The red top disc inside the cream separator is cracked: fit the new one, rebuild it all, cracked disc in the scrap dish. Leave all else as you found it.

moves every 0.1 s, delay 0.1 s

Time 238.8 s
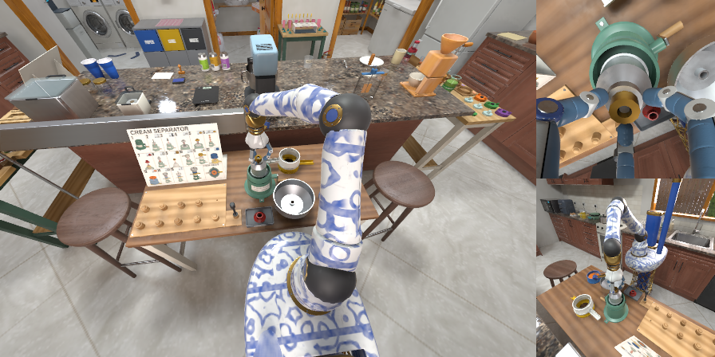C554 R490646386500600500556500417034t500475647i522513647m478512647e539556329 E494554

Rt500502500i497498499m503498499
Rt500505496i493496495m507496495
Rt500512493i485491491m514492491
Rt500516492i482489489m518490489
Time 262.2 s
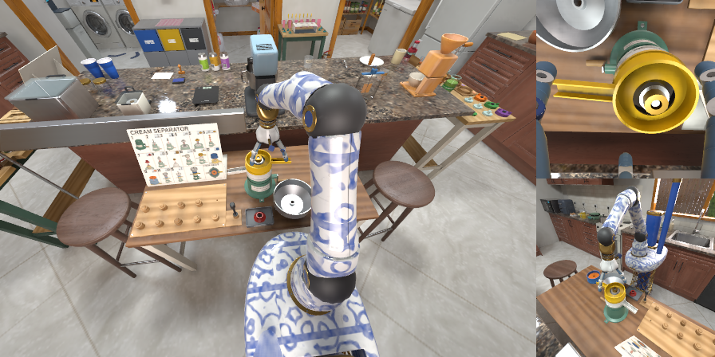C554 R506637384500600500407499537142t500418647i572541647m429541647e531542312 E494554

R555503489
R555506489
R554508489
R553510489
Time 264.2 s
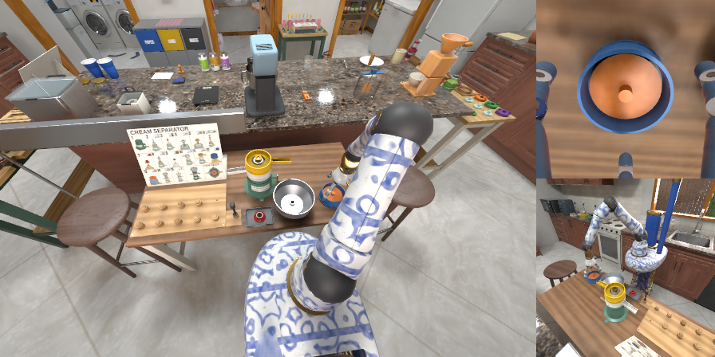C554 R583681368500600500407500537142t500418647i572541647m429541647e564556321 E494554

R499511500t500503500i497499500m503499500
R499523500t500509500i492496500m507496500e502514513
R499526501t500512500i490495500m510494500e503516514
R499521501t500510499i491495499m509494499e503514511
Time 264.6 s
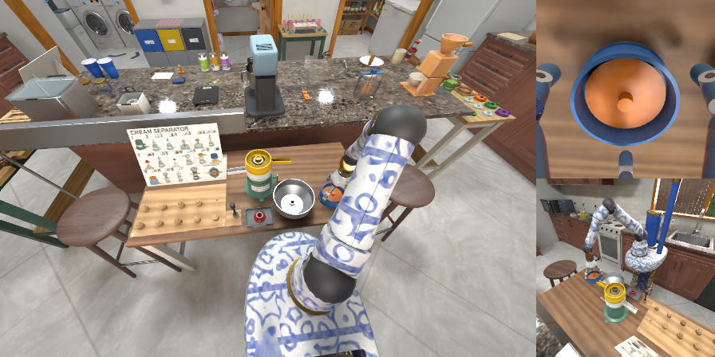C554 R582689368500600500407500537132t500426647i564537647m436537647e565560325 E494554

R500514500t500508499i491495499m509495499e502509507
R500507500t500506499i491495499m509495499e501505504
R500503500t500505500i496498500m504498500e501502501
Rt500500501i499500500m500500501
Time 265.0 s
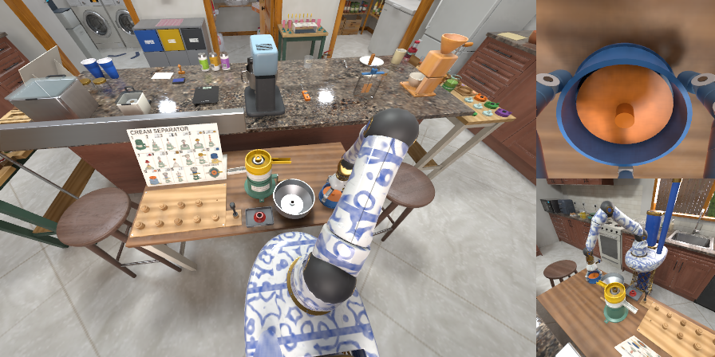C554 R582693368500600500407500537114t500433646i555532646m444532646e565563327 E494554

Rt500501501i491495501m509495501
Rt500508502i482489501m519489501
Rt500515502i475485500m526485499
Rt500516501i477487499
R500499500t500516501i477488499m524487499
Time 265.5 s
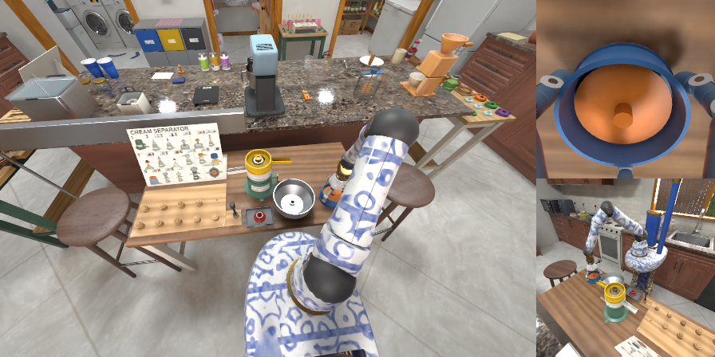C554 R582693368500600500407500537111t500433647i554530647m446531647e566563327 E494554

R500495500
R500490500
R500485500
R500480500
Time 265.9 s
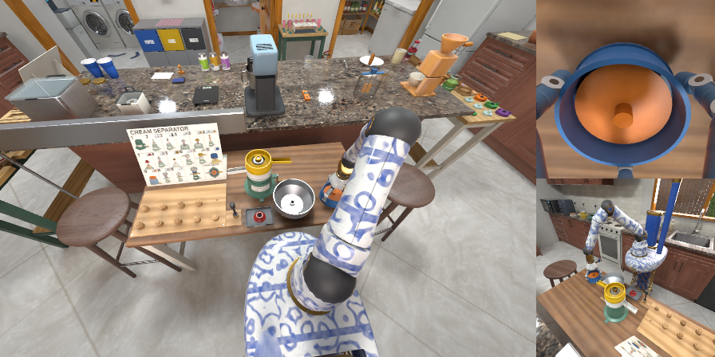C554 R582689368501600500407501537111t500434647i554530647m446531647e565561325 E494554

R499473500
R498468501
R495465501
R492463502
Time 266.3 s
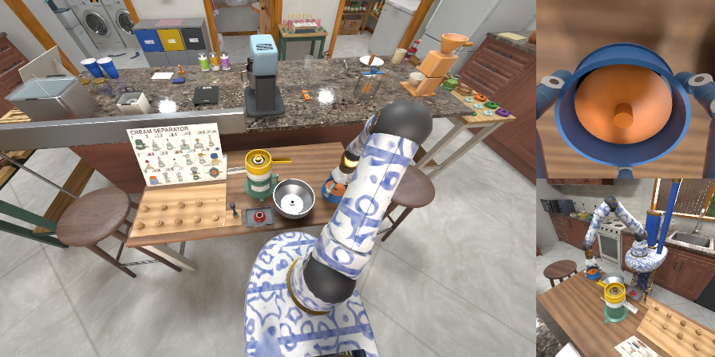C554 R581676369501600500407501537111t500434647i554530647m446531647e562553319 E494554

R488464502m523486499
R485465503
R483467504
R480468505
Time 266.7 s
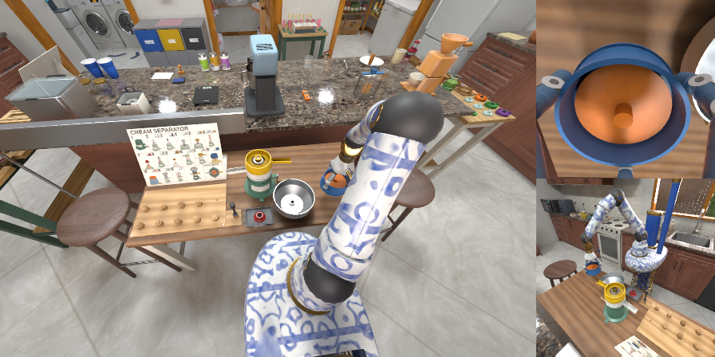C554 R575661370501600500407500537111t500434647i553530647m446531647e556545312 E494554

R477470506
R474472506
R472475506
R471477506
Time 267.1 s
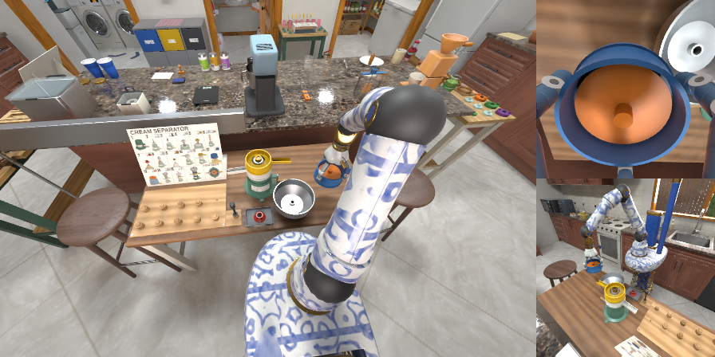C554 R564649372501600500407500537111t500434647i553530647m446531647e549541307 E494554

R469479506
R468481507i478486499m523485499
R467483507
R466484507
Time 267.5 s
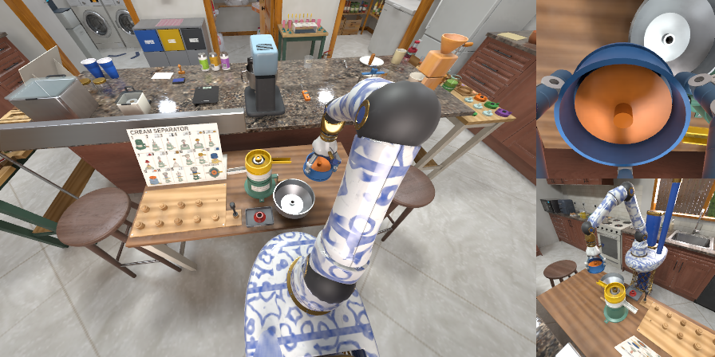C554 R550641375501600500407500537111t500433647i554530647m445530647e544539305 E494554

R465486507
R465488507
R465489508
R464490507
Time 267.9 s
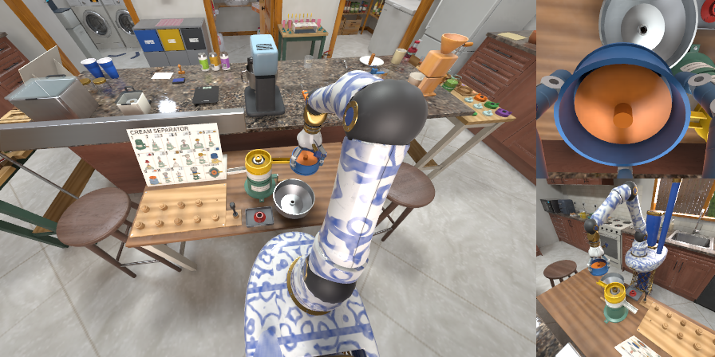C554 R535636378500600500407500537111t500433647i554530647m445530647e539539305 E494554

R464492507
R463493507
R463494508
R463495508
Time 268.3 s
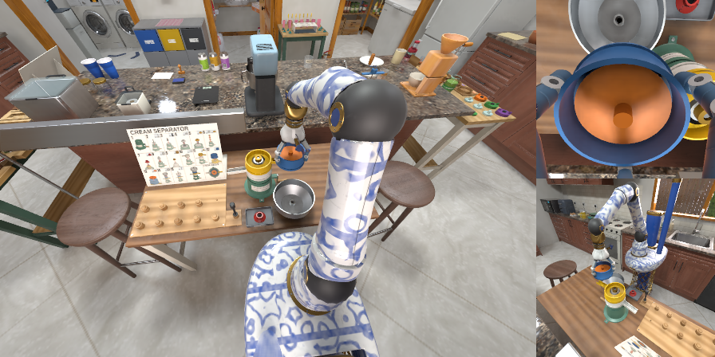C554 R519633381500600500407500537111t500433647i554530647m445530647e534540308 E494554

R463496508
R463497507
R463499507
R464500507
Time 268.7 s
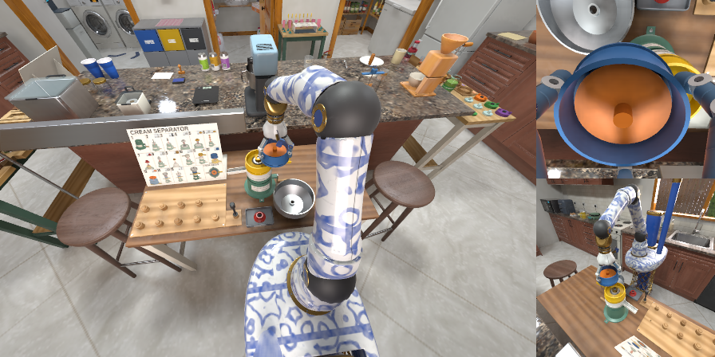C554 R505632384500600500407500537111t500433647i554530647m445530647e530542311 E494554

R468502506
R472503505
R479504504
R486505503
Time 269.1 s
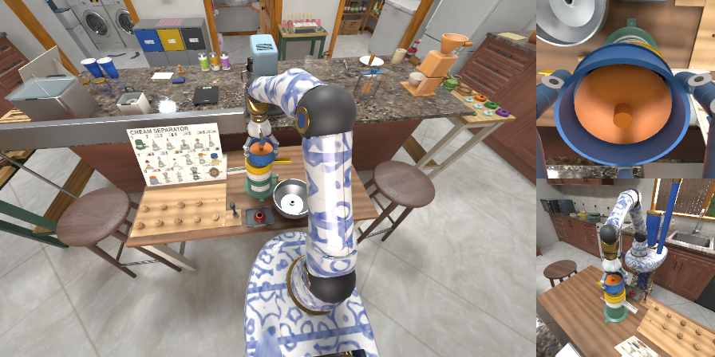C554 R492633386500600500407500537111t500433647i554530647m445530647e525546316 E494554

R493503502
hold
hold
hold
R500506500
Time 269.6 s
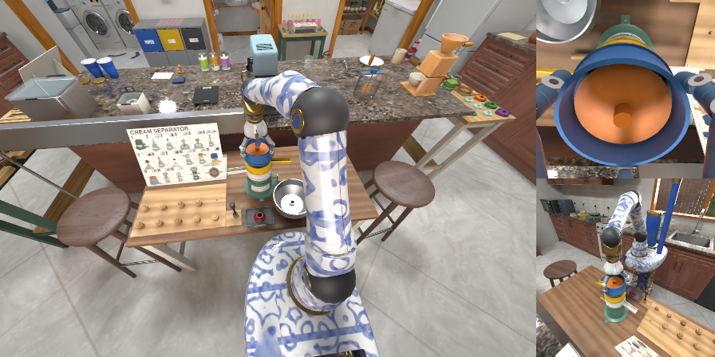C554 R489634387500600500407500537111t500433647i554530647m445530647e523547318 E494554

R500512500
R500513500
R500510499i479486499m522484499
R500508499
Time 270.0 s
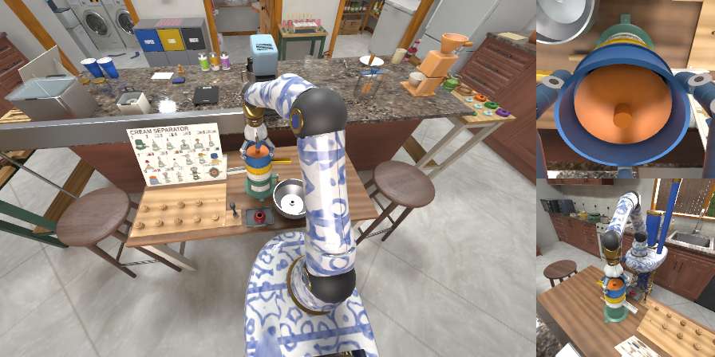C554 R489638387500600500407500537111t500433647i554530647m445530647e523548319 E494554

R500506500
hold
hold
Rt500512501i484490500m517489500
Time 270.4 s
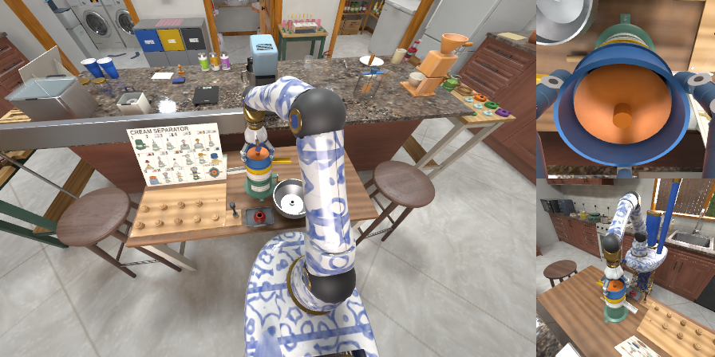C554 R489641387500600500407500537112t500432647i554530647m445530647e522549320 E494554

Rt500504501i495496501m506496501
R500499500t500499500i501500500m499500500
R500497500t500499500i501501500m499501500
R500491500t500499500i501501500m499501500
R500483500t500498500i502501500m498501500
R500477500t500495500i506504500m495503500
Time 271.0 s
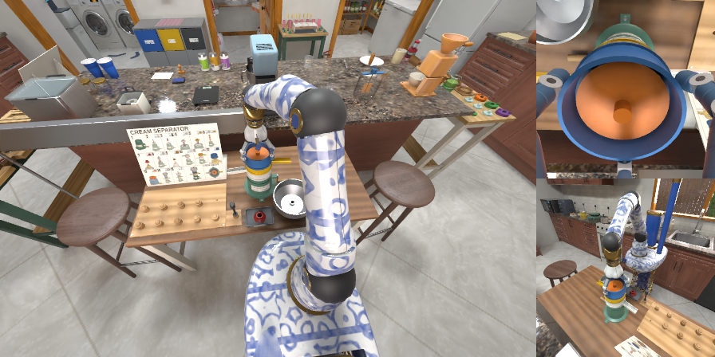C554 R489637387500600500407500537116t500430647i556531647m443531647e523548318 E494554

R500475500t500492500i510506500m491506500
R500483500t500495500i508506500
hold
Rt500501500m499502500
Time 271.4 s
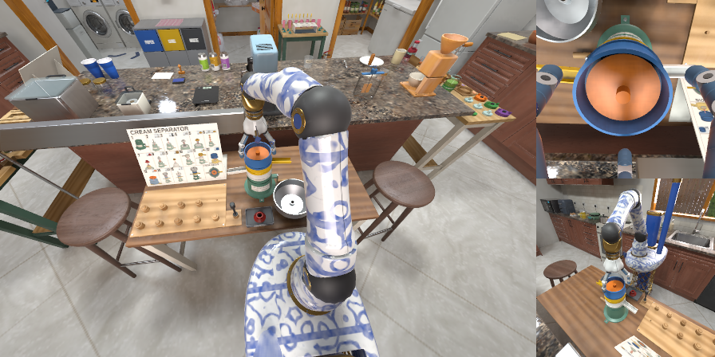C554 R489630387500600500407500537135t500423647i565537647m434537647e523547317 E494554

hold
R501499499t500506500i498499500m502499500
R506496496t500512500i493496500m507496500
R512492492t500512500i490495500m510494500
R520488486i491495500m510495500
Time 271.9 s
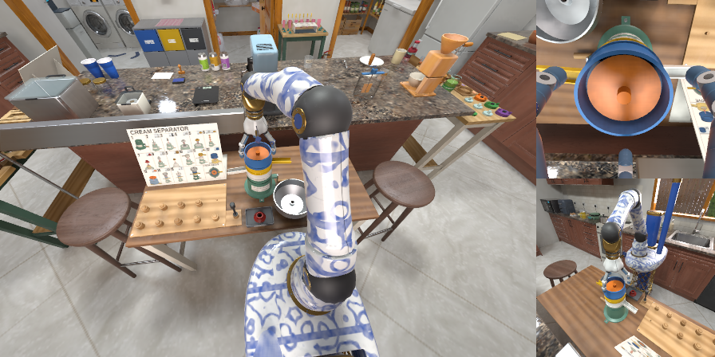C554 R491629386500600500407500537123t500432647i561535647m439535647e524545314 E494554

R527486481t500504500i491495500m510495500
R535486476t500503500i491494500m510495500
R539488473t500504500i491494500m510494500
R540494472t500506500i491494500m510494500
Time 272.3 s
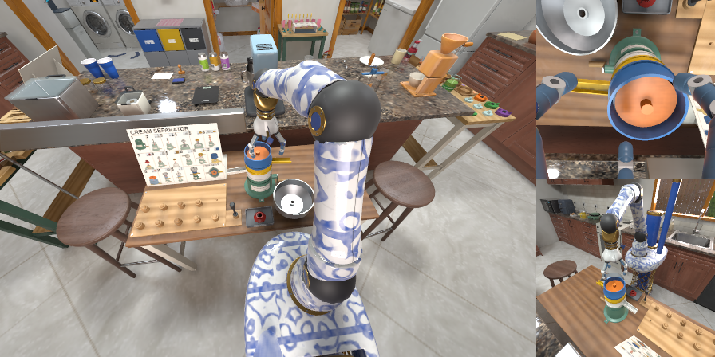C554 R503624377500600501407499537101t500439647i550529647m451529647e531537302 E494554

R540500472t500508500i491495500m508495500
R539511473t500508500i496498500m504498500
R536521475t500508500i496498500m503498500
R530530479t500498500i499500500m501499500
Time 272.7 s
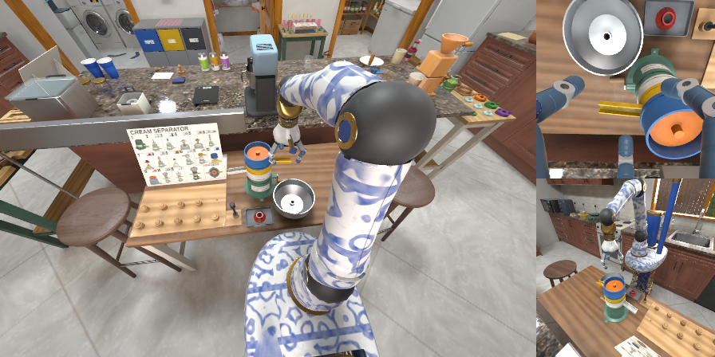C554 R520626366499600501407499537082t500448647i542524647m459524647e534533291 E494554

R524538483t500502500i492495499m508495499
R518544487i499500500m501500500
R512546491t500504500
R507548495t500505499i503502500m497502500
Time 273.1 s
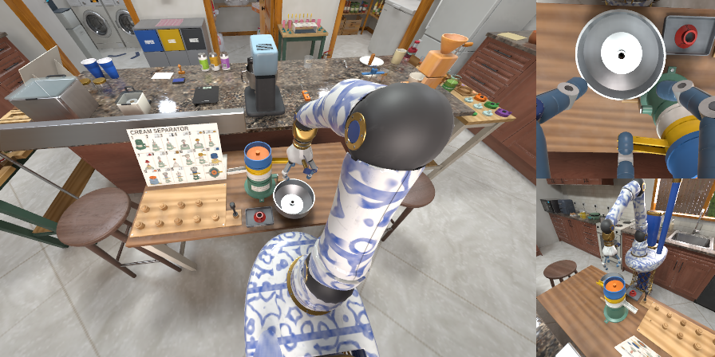C554 R530643359500600500407500537075t500450647i538522647m463522647e536534295 E494554

R504549497
R502546498t500502500
R501541498
R500532499
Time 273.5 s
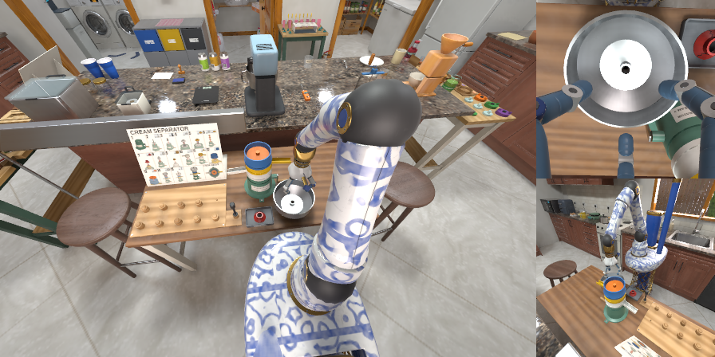C554 R531664358500600499407500537076t500454646i540523647m460523647e537540308 E494554

R500522500
R500511500
hold
hold
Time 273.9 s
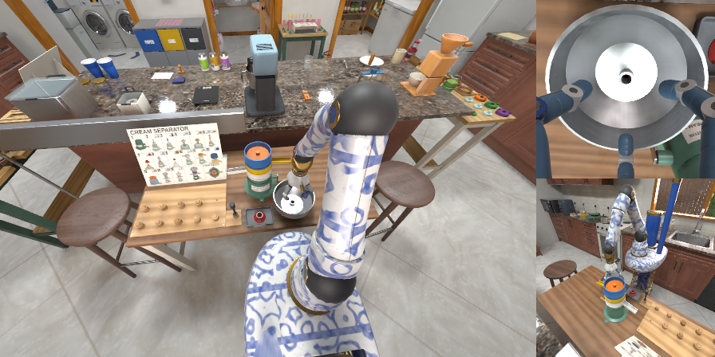C554 R531672358500600500407500537076t500454647i540523647m460523647e537543313 E494554

hold
R499515500t500506500i495497500m505497500
R499531500t500511500i490494500m509494500
R499538501t500512500i490494500m510494500
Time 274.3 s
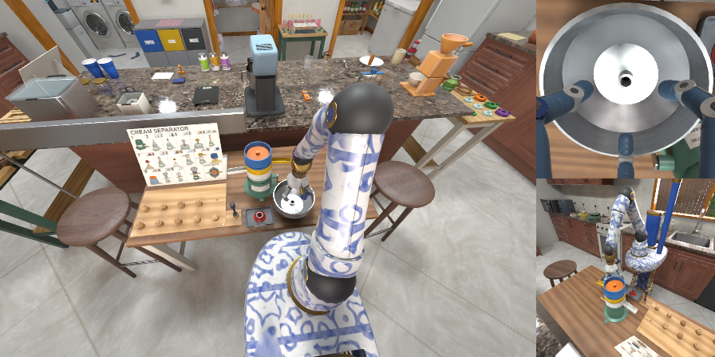C554 R531679358500600500407500537067t500459647i536521647m464521647e537546318 E494554

R500537500t500513500i489494500m510494500
R500533499t500513500i489494500m511494500
R500526500t500513500i489494500m510494500
R500517500t500513500i489493500m511494500
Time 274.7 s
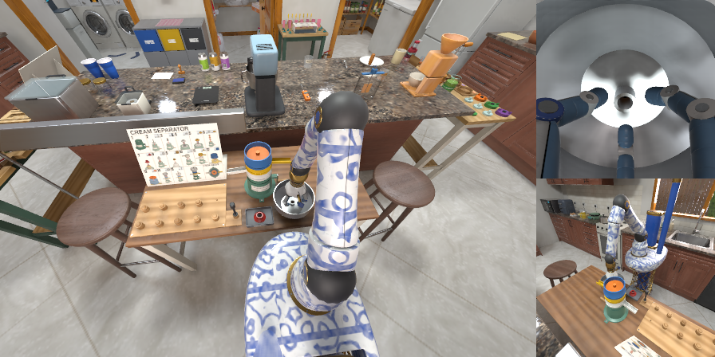C554 R531693358500600500407500537037t500475647i524514647m476514647e536555328 E494554

R500509500i489493500m511494500
R500503499t500506500i495497500m505497500
Rt500500499i497498499m505497499
R500500500t500508496i492495495m507496496
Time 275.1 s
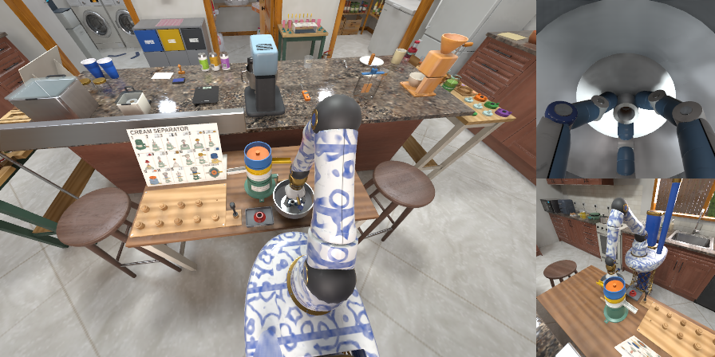C554 R531695358500600500407500537023t500481648i517510648m483510647e535557330 E494554

Rt500517491i480488488m519489488
Rt500526486i471483479m528483479
Rt500527484i468482476m531482477
Rm530482477
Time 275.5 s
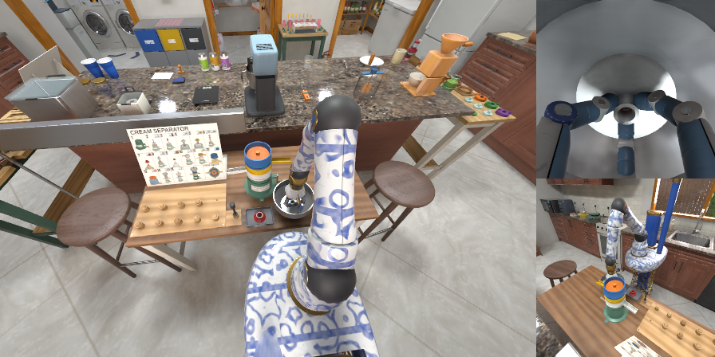C554 R531695358500600500407500537019t500484646i515509646m485509646e535557330 E494554

hold
R500498500
R500494500i469481476
R500489500
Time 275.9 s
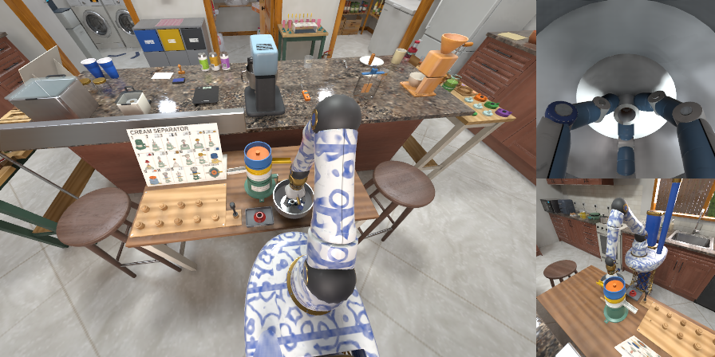C554 R531695358500600500407500537018t500484646i515509646m485509646e535557330 E494554

R500483500
R500476500
R500466500
R500457500
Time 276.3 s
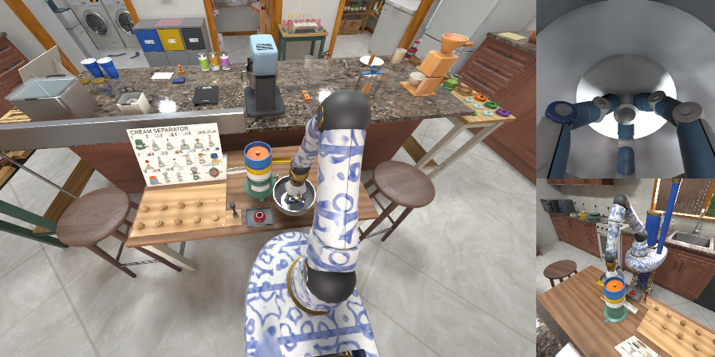C554 R531687358500600500407500537018t500484646i515509646m485509646e536552325 E494554

R500451500e500473465
R500447501e498475463
R498445503e499478462
R496445503
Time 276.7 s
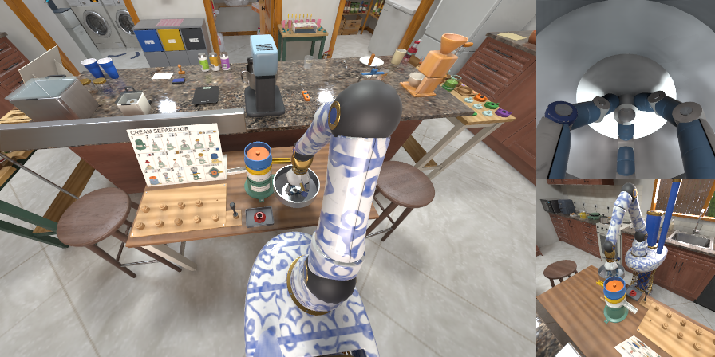C554 R531663358500600501407500537018t500484646i515509646m485509646e536539306 E494554

R494446505
R491447507
R487448510
R484450513
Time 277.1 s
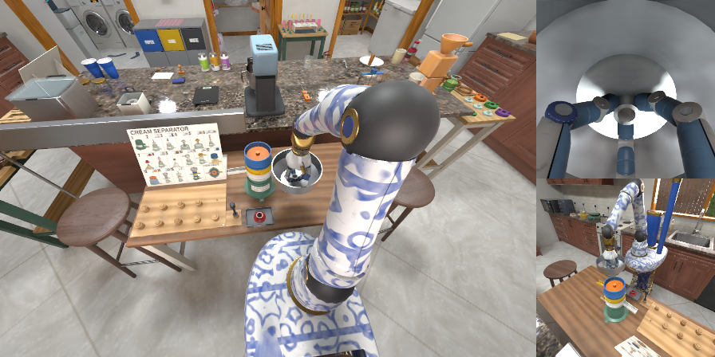C554 R527640361500600501407500537018t500484646i515509646m485509646e535534293 E494554

R478453517
R472458520
R466467524
R462476528500499500500
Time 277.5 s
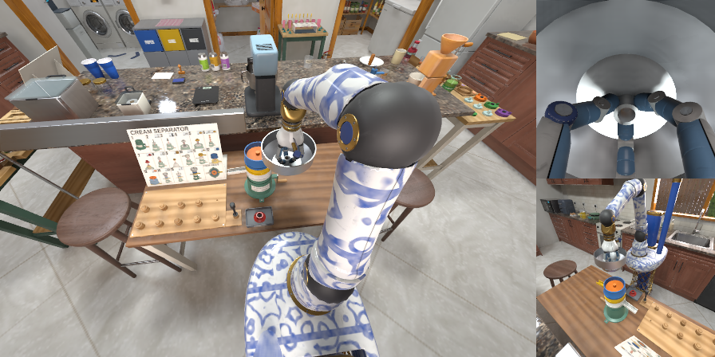C554 R515622369500600500407500537018t500484646i515509646m485509646e533534295 E494554

R458488530
R457498530
R460507528
R465513524
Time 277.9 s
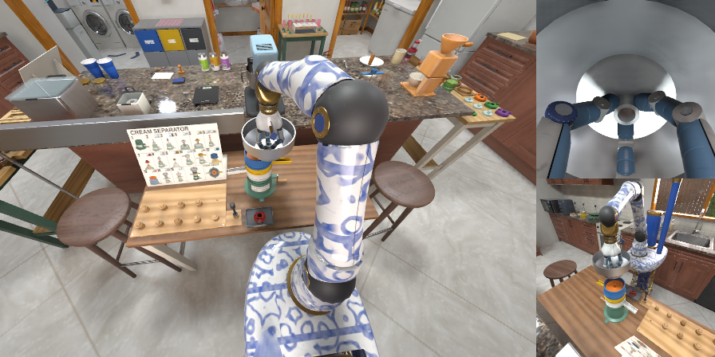C554 R500620380501600499407501536018t500484646i515509646m485509646e529539305 E494554

R475515517
R485514511
R494508505t500525486i470480476m531483477
R498502501
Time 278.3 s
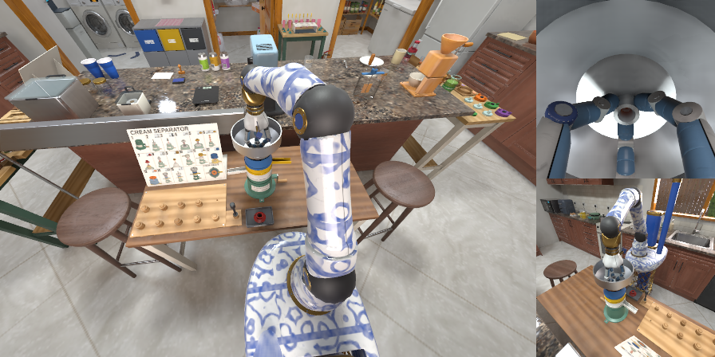C554 R490626387500600500407501536018t500484646i515509646m485509646e523546315 E494554

hold
hold
R501504500
R501508500
